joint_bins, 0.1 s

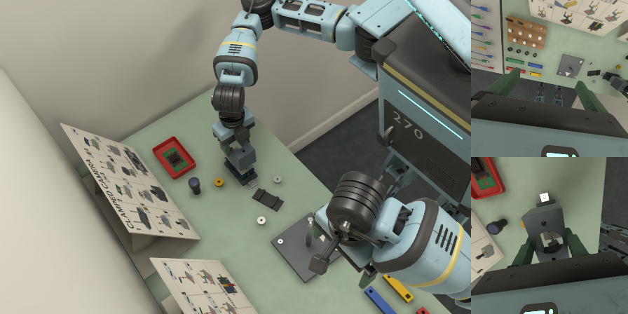R joints 95 72 -91 115 84 -82 -47, 399 -375 138, 0 0 -100, -100 0 0, 58. L joints 115 22 -70 84 98 -115 65, 485 116 405, 0 0 -100, 0 -100 0, 110. Torso joints 488. Base. Camera 761 294 1208, -26 -50 -83, -81 58 -9

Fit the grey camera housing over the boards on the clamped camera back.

125 127 127 127 126 131 128 104 128 128 128 128 128 128 128 255 128 128 128 128
